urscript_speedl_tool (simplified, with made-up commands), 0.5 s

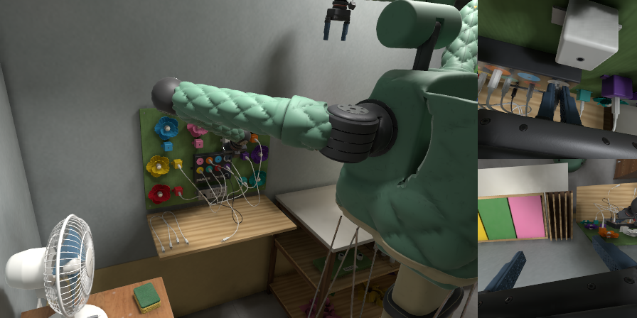R 447 23 1577, 0 100 0, -83 0 -56, 110. L -20 615 1490, -26 78 57, 91 0 42, 11. Base. Camera 906, 2 38 92, 100 -5 0

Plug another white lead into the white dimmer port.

right: speedl(in_tool([-0.001, 0.000, 0.000, 0.00, 0.00, 0.00]), a=5)
right: rq_move(0)
left: speedl(in_tool([0.000, 0.000, 0.000, 0.00, 0.01, 0.00]), a=5)
left: rq_move(196)
set_base([0.000, 0.000, 0.000])
